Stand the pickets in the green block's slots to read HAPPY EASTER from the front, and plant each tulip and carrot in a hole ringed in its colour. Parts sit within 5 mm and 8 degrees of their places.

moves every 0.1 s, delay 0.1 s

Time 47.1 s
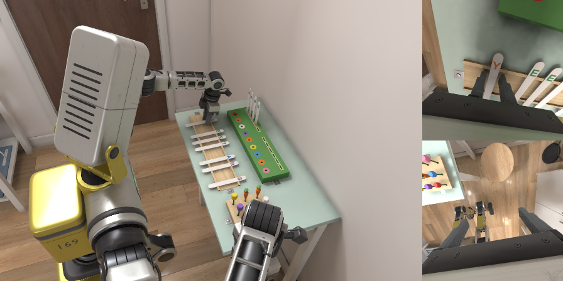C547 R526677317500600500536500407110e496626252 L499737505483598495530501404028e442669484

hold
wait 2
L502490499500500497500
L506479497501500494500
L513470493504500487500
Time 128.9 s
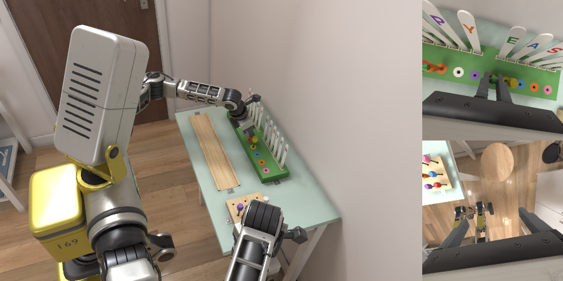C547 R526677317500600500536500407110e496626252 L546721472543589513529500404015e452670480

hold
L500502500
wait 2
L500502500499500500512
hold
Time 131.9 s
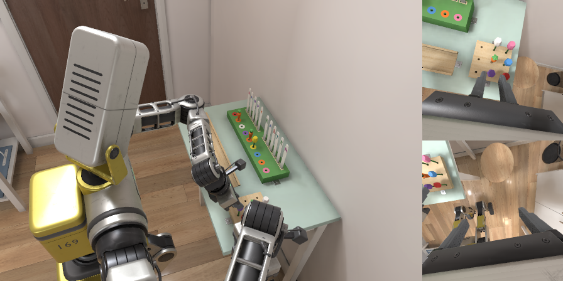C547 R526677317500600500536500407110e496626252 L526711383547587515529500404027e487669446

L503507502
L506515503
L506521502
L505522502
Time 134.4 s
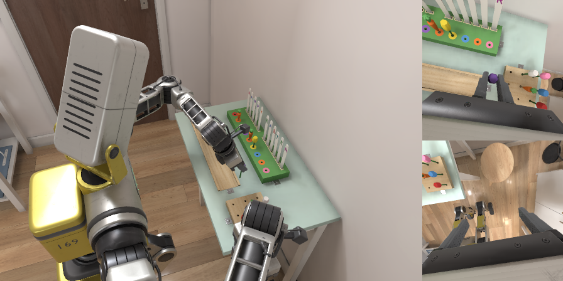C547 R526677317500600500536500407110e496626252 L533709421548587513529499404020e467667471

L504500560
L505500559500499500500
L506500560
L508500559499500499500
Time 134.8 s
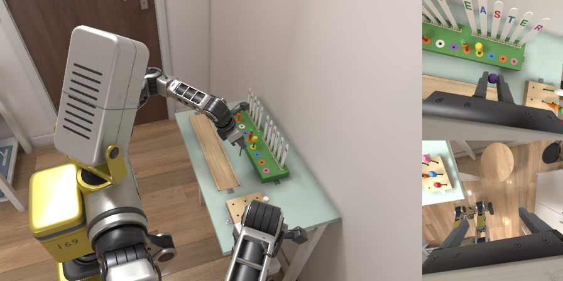C547 R526677317500600500536500407110e496626252 L535709451548587513530497405020e447665483

L511501557
L513501554
L513503546500500500500e498497501
L511505536
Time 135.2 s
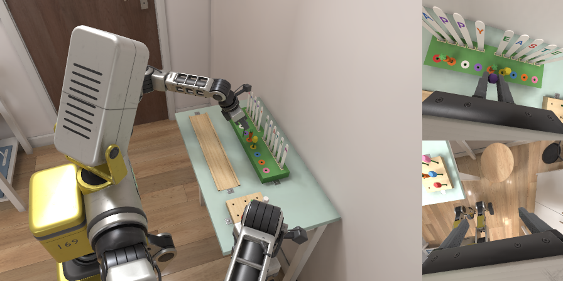C547 R526677317500600500536500407110e496626252 L540709472549587511529496404020e443665484

L508505523
L505507512
L503505504
L501502501
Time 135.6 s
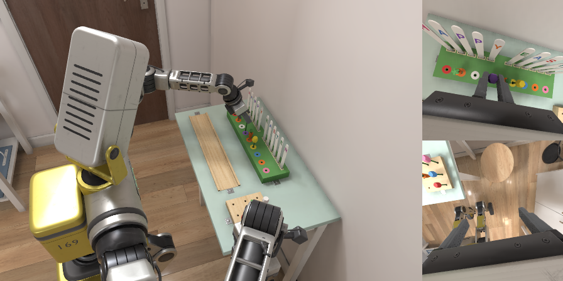C547 R526676317500600500536500407110e496627252 L543712482549587511529496405020e444665484

hold
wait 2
L500502499
L500504499499500499500
L500505500499500498500
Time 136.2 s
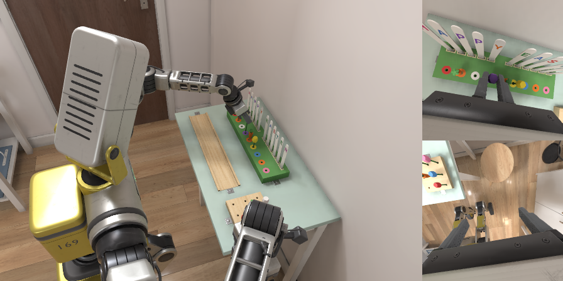C547 R526677317500600500536500407110e496627252 L543712482549587511529496405020e444666484

L500505500500500498500
L500505500
L500506500
L500506500
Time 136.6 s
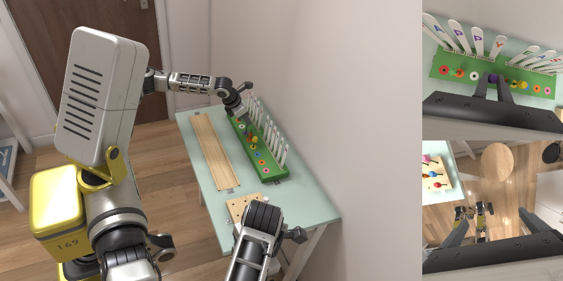C547 R526677317500600500536500407110e496627252 L543715482551586511529495404020e443667484

L500506499
L500505500
L500506500
L500506500
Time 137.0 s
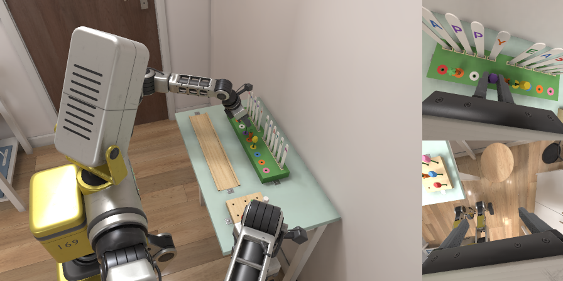C547 R526677317500600500536500407110e496627252 L543717482551586511529495405020e443668484

L500506500
L500505500
L500505500
L500504500
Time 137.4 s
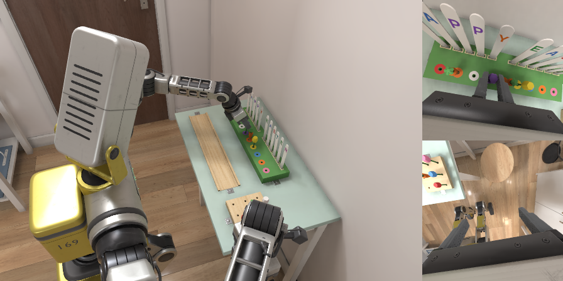C547 R526677317500600500536500407110e496627252 L543720482551586511529495405020e443669484

L500504500
hold
hold
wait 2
L500501499500500500510
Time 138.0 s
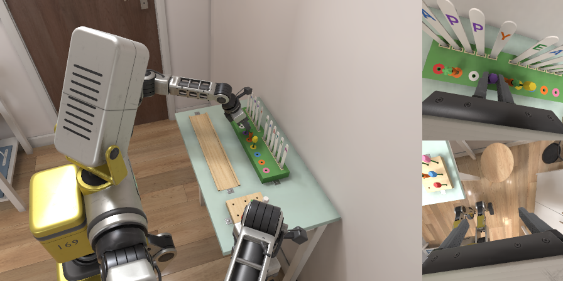C547 R526677317500600500536500407110e496627252 L543721482551585511529495405020e443669484

L500501499500500500507
hold
hold
L497494498
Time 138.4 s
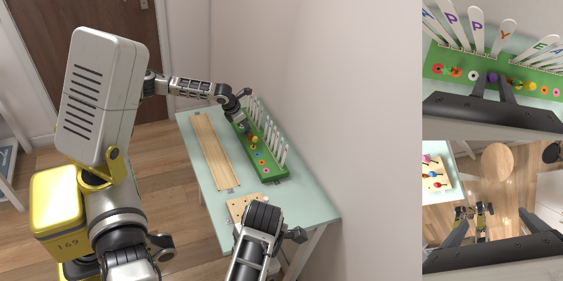C547 R526677317500600500536500407110e496627252 L543721481551585511529495405027e443670484

L492483493
L489476480
L488476462500500501500
L489481449501500501500
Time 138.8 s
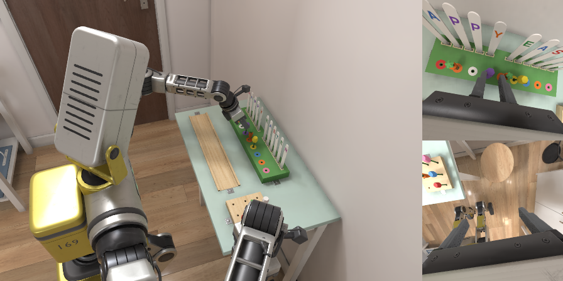C547 R526676317500600500536500407110e496627252 L539714475551585511529495404027e441667485

L493488442501500501500e515494496
L496493439501500501500
L498496438501500501500
L499498438
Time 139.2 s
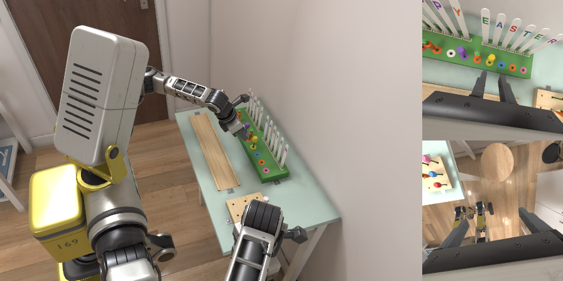C547 R526676317500600500536500407110e496626252 L536709452550586512529497404027e447665483

L499499438500500501500
L500501438501500501500e541501475
L500502438e542499470
L500502439
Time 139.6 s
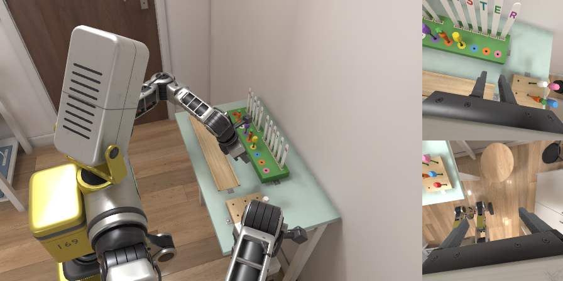C547 R526676317500600500536500407110e496626252 L536708425549586514530499404027e464667474

L501503440500500501500
L501505445
L501506453
L500505465
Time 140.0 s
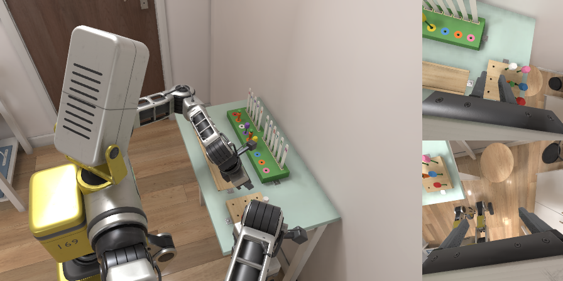C547 R526677317500600500536500407110e496626252 L536710398548587514530499404027e481668457

L500503477e511499481
L500502487
hold
hold
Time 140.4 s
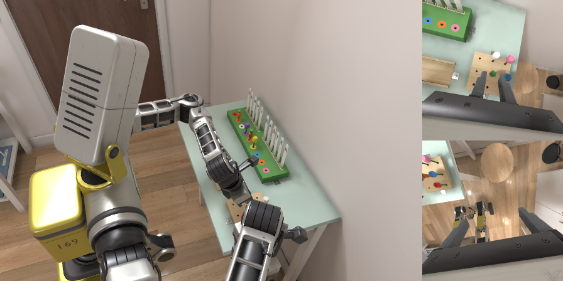C547 R526676317500600500536500407110e496626252 L536712387548587514530499404027e487669447

hold
L500500500
L501502500
L503508501501500500500
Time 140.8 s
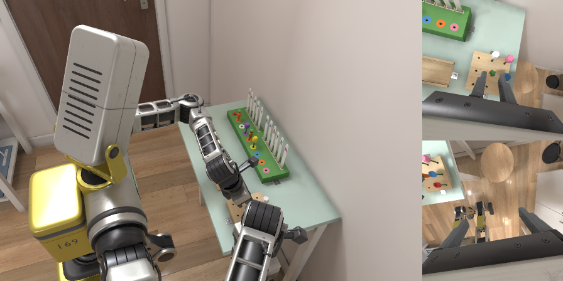C547 R526677317500600500536500407110e496626252 L536712387548587514530499404027e487669447

L506515502
L507520502
L506521502
L503516501
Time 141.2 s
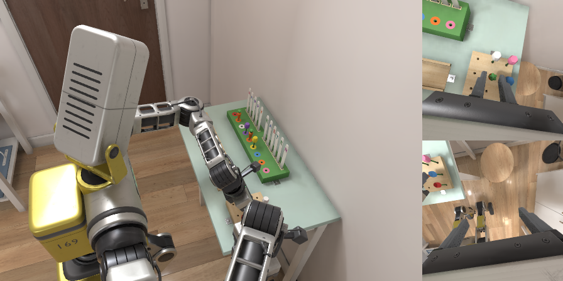C547 R526677317500600500536500407110e496626252 L539719388548587515530500404027e486672447

L502509501
hold
hold
hold
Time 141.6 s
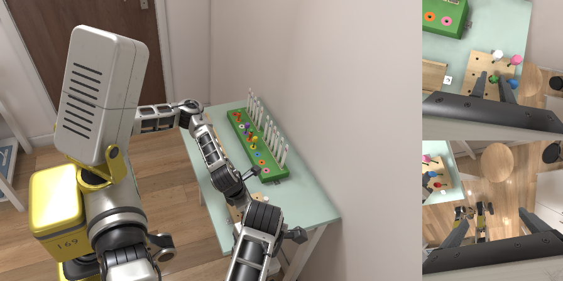C547 R526677317500600500536500407110e496626252 L539722388548587515530500404027e486674447

L500500500500500500473
hold
hold
hold
L500495500
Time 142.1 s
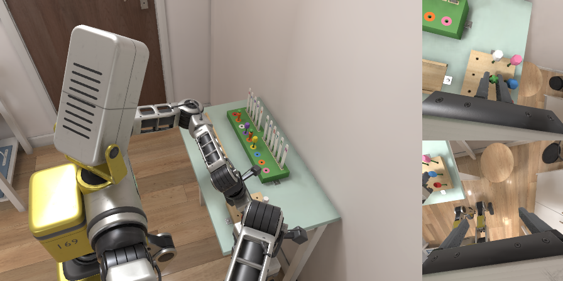C547 R526677317500600500536500407110e496626252 L539722388548587515530500404015e486674447

L500486500
L502478507
L506474521
L511477536499500500500e487483527
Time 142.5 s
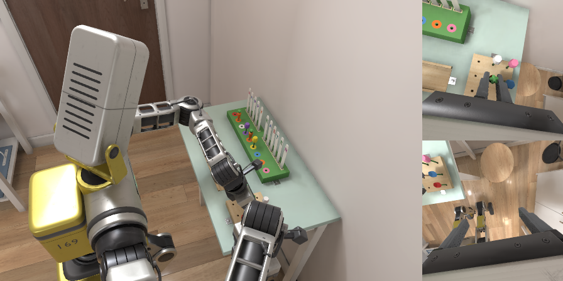C547 R526677317500600500536500407110e496626252 L540715390548587515529500404015e486672448

L514487548
L516494554
L517498556499500499500
L517499556
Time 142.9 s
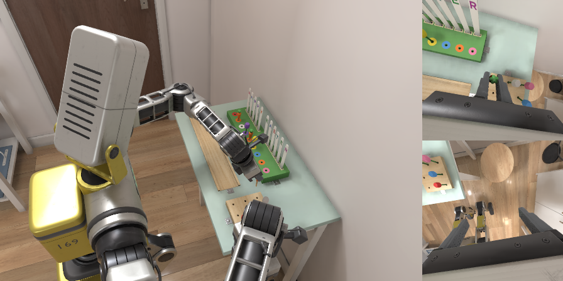C547 R526677317500600500536500407110e496626252 L547710415548587513529498404015e476667464

L516500555
L514500548
L512501540e487498511
L509503529e492496507
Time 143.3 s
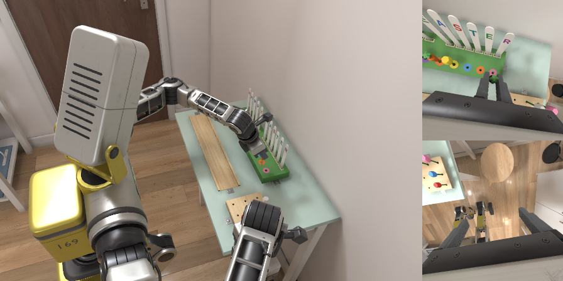C547 R526676317500600500536500407110e496626252 L553710434548587513529498404015e469667470

L505504518500500499500e495500504
L502504509
hold
L500501500
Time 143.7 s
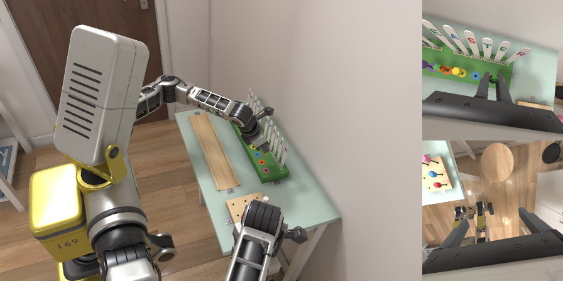C547 R526677317500600500536500407110e496626252 L555711441549586513529498404015e466667472

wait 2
L500502499499500501500
L500504499
L500505500499500501500
L500506500498500502500
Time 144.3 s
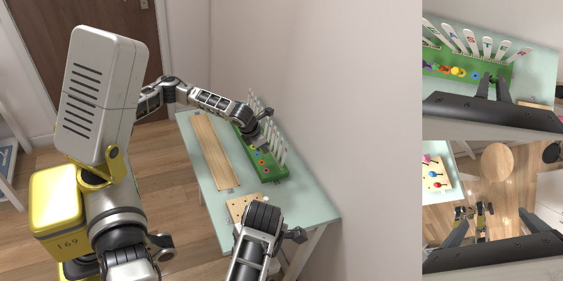C547 R526677317500600500536500407110e496626252 L555712441549587512529497404015e467667472

L500506500
L501505500499500501500
L500505500499500501500
L500506500
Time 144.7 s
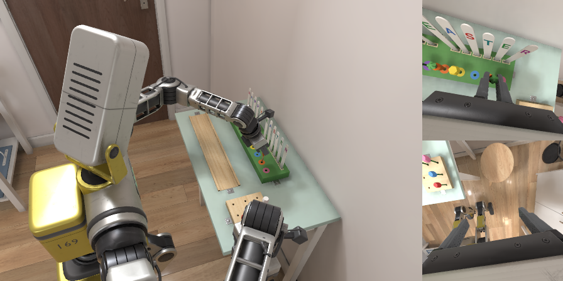C547 R526677317500600500536500407110e496626252 L555715441546588510529495404015e467669471

L500506500
L500506500
L500506499
L500506499
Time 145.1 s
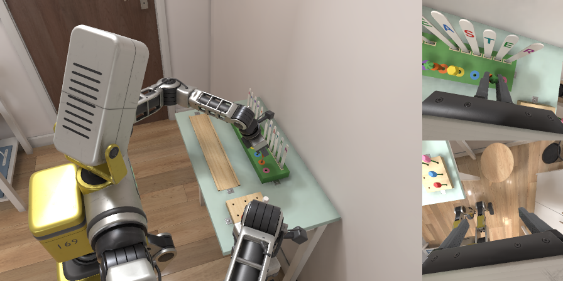C547 R526676317500600500536500407110e496626252 L555717441546588510529495405015e467669471

L500505499
L500506500
L500506500
L500506500
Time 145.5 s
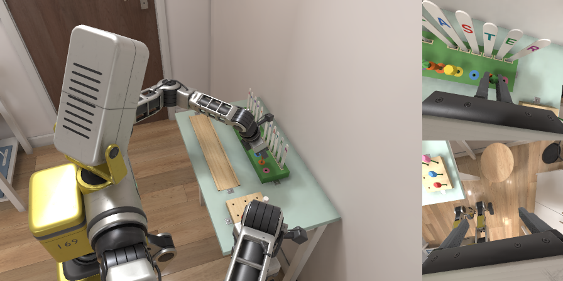C547 R526677317500600500536500407110e496626252 L555720441546588510529495404015e467671471

L500505500
L500504500
L500503500
L500502500
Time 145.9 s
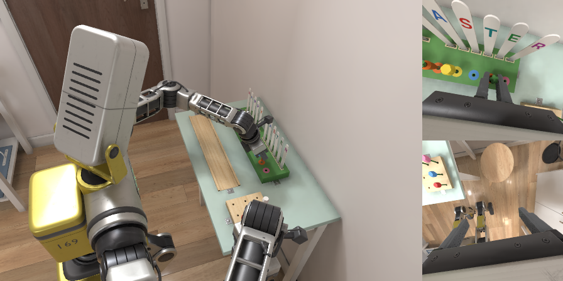C547 R526677317500600500536500407110e496626252 L555722441546588510529495404015e467672471

hold
hold
L500501500500500501511
hold
hold
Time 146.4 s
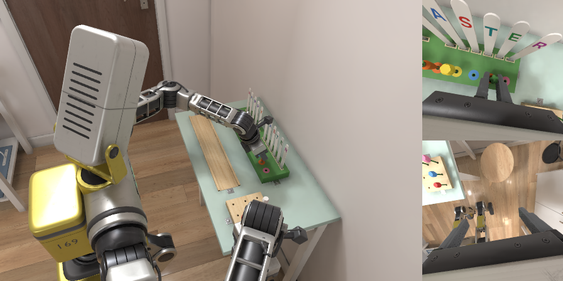C547 R526677317500600500536500407110e496626252 L555722441545589510529496404026e467672471

hold
L499496499
L494486496
L489476487500500499500
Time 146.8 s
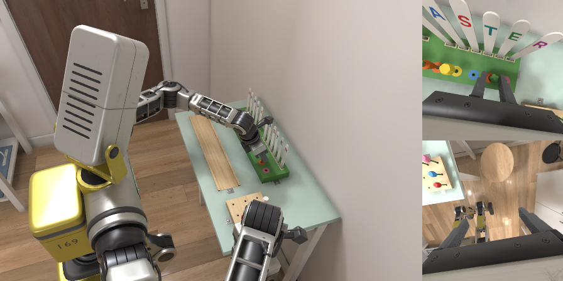C547 R526677317500600500536500407110e496626252 L555722441545589510529496404026e467672471

L486473471501500499500e505486499
L486476456502500500500
L490485445502500500500
L495493441502500499500
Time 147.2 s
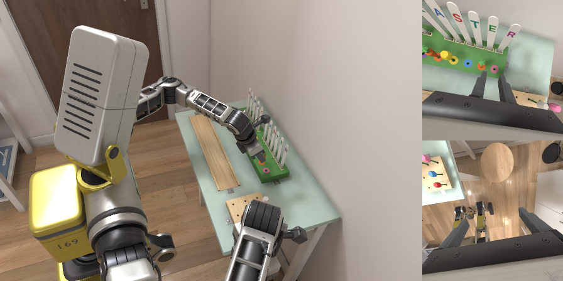C547 R526677317500600500536500407110e496626252 L549711429546588511529497404026e469667470

L498497440502500499500
L499500443502500500500e530498463
L500502451e524499466
L500503462501500499500e517499473
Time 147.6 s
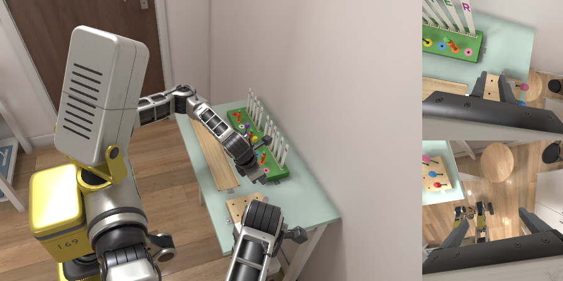C547 R526676317500600500536500407110e496626252 L548709403547587514529499404026e482666456

L500503474e511502480
L500502485e506502488
L500501493
hold
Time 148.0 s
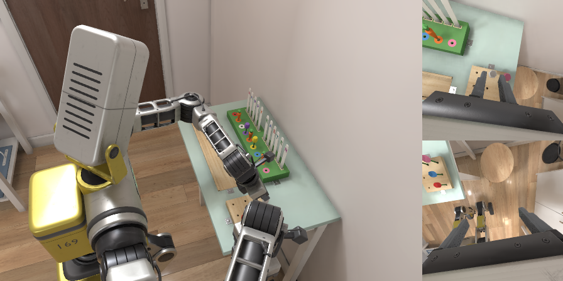C547 R526676317500600500536500407110e496626252 L548711391548587515529500404026e488667446

hold
L503508502
L506516503
L506521503
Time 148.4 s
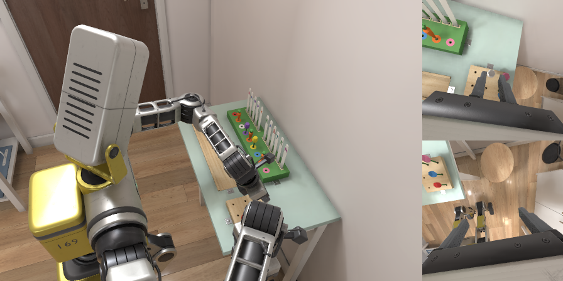C547 R526677317500600500536500407110e496626252 L548712390548587515529500404026e488667446

L505521502
L503516501
L502509500
L501503500
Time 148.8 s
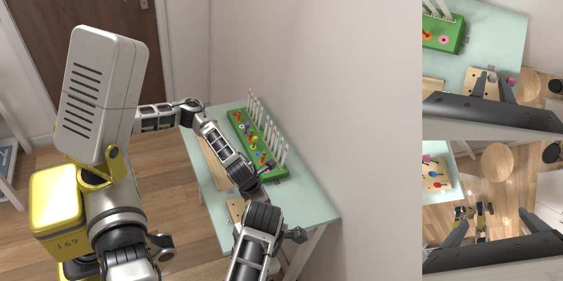C547 R526677317500600500536500407110e496626252 L551721391548587515529500404026e487672445

hold
hold
L500500500500500500473
hold
